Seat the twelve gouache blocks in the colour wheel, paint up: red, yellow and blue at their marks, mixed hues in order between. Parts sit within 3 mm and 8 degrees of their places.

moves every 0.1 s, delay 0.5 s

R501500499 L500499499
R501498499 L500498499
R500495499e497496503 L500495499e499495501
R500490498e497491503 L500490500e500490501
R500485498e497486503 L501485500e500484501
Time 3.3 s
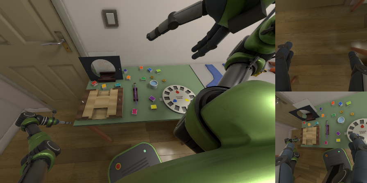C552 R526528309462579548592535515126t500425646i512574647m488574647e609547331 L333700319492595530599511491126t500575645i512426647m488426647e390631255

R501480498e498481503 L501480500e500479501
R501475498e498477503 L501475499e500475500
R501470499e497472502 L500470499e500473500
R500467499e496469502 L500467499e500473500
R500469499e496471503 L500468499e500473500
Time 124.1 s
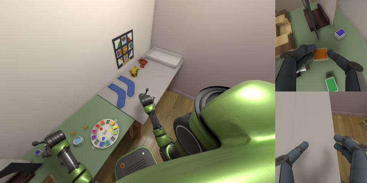C552 R529683373549571551583481448059t500461646i512538647m488538647e548658257 L352684266445571455454519587027t500522645i512481645m488476647e448659214

L557500536500515500500m500503500
L557500536500515500500
L557500537500514499500t500499499i500499500m500502499
L558500537500514499500i500499500m500502499
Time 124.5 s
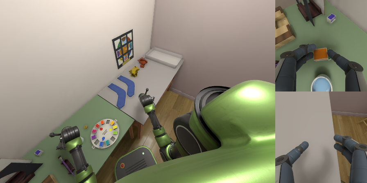C552 R529683373549571551583481448059t500461646i512538647m488538647e548658257 L370684279439571464468519593028t500523645i512480646m488476647e450658207

L558500537500514499500
L558500537500515500500m500503499
L557500537500515500500t500496499i500502499m500505499
L557500537500515499500t500495499i500503499m500506499
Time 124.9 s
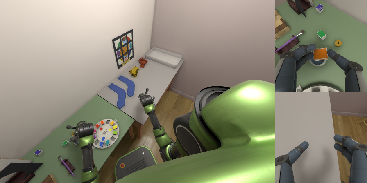C552 R529683373549571551583481448059t500461646i512538647m488538647e548658257 L389684291433570475484520597029t500523646i512479646m488476647e448658205

L557500536500515499500
L555499535501514499500
L552499532501513499500
L543503527500511499500t500498500m500505499
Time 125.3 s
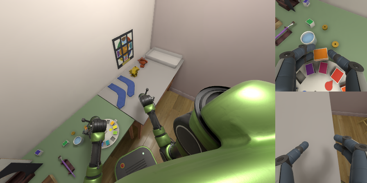C552 R529683373549571551583481448059t500461646i512538647m488538647e548658257 L408684303430570486500520598029t500523645i512479646m488476647e445658209

L533510520500509499500i500499501m500504499
L521521512t500499500
L511530506i500498501m500503499
L504530502t500499500
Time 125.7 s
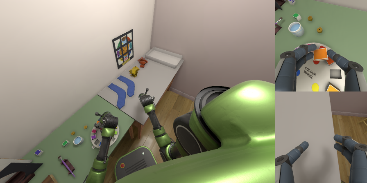C552 R529683373549571551583481448059t500461646i512538647m488538647e548658257 L426684315429570497516520597026t500522645i512481646m488476647e445659217

L501520500
L500509499500501500500t500499500i500499500
Lm500502500
Li500499500
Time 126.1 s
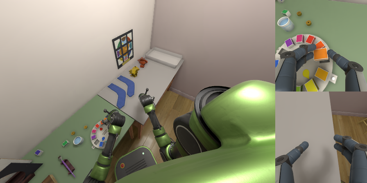C552 R528683373549571551583481448059t500461646i512538647m488538647e547658257 L434689321429571503523520595028t500523646i512480646m488476647e446659221

hold
Lt500499499
hold
L499499499
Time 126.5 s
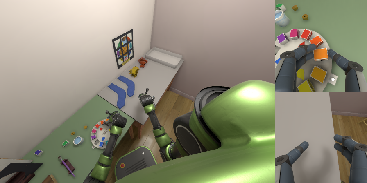C552 R529683373549571551583481448059t500461646i512538647m488538647e548658257 L435695321429571503524520595029t500524646i512479647m488477647e446659220

hold
Lt500497500i500501500m500504499
Lt500496499i500502499
hold
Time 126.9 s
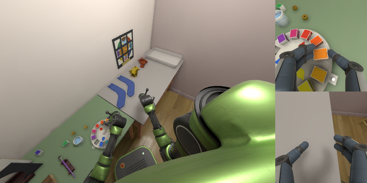C552 R529683373549571551583481448059t500461646i512538647m488538647e548658257 L435695321429571503524520595029t500524645i512478647m488476647e446659220

hold
L500501500500499500500t500499500
L500503500
L501505500i500499501
L500506499
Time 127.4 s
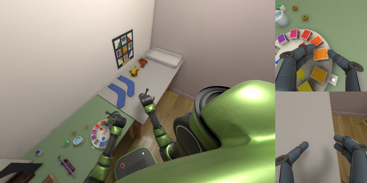C552 R529683373549571551583481448059t500461646i512538647m488538647e548658257 L434695321429571503524520595028t500523645i512480646m488476647e446659220

L500507499m500503499
L500508499
L500507499
L500505499t500499500
